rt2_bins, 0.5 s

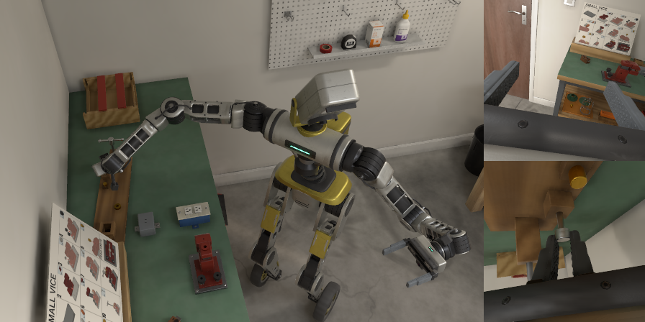R 390 -705 70, -28 -67 -69, 93 -37 -1, 16. L 326 445 250, 82 -57 -7, -58 -81 -4, 110. Base. Camera 1241 494 1497, -59 -38 -71, -55 84 0

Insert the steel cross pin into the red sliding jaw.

0 130 145 167 133 116 116 255 128 128 128 128 128 128 0 128 128 128
